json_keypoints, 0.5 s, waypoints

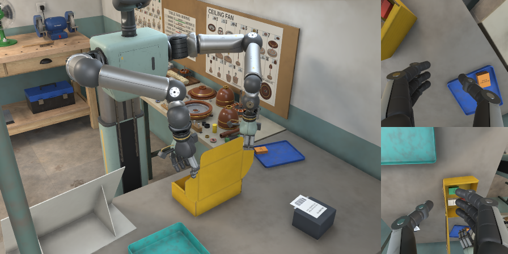R 618 -102 1049, -3 17 -98, -100 0 3, 44, tips 0 -32 145, 23 30 146, 0 30 147, -23 30 146. L 486 327 913, 0 -1 -100, -65 76 -1, 56, tips 0 37 145, 23 -36 146, 0 -36 147, -23 -36 147. Base. Camera 1515 -747 1834, -71 52 -48, 59 80 0
{"right": {"points": [622.5, -122.1, 1167.6, 650.5, -101.5, 1048.3, 586.2, -101.7, 1050.5], "thumb": [0.0, -32.1, 144.8], "index": [23.0, 29.9, 146.5], "middle": [0.0, 30.0, 146.8], "ring": [-23.0, 30.1, 146.2]}, "left": {"points": [485.8, 328.5, 1032.7, 461.4, 356.2, 912.3, 510.5, 298.4, 913.0], "thumb": [0.0, 37.3, 144.7], "index": [23.0, -36.1, 146.3], "middle": [0.0, -36.2, 146.6], "ring": [-23.0, -36.1, 146.8]}, "base": [0.0, 0.0, 0.000]}

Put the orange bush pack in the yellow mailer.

{"right": {"points": [622.0, -121.3, 1168.2, 649.8, -100.5, 1049.0, 585.8, -100.7, 1051.2], "thumb": [0.0, -31.6, 144.8], "index": [23.0, 30.1, 146.3], "middle": [0.0, 30.2, 147.0], "ring": [-23.0, 30.2, 146.0]}, "left": {"points": [457.1, 482.7, 1023.1, 422.8, 497.2, 902.8, 492.5, 465.7, 903.5], "thumb": [0.0, 37.1, 144.8], "index": [23.0, -36.5, 146.3], "middle": [0.0, -36.6, 146.6], "ring": [-23.0, -36.8, 146.8]}, "base": [0.1, 0.0, 0.000]}
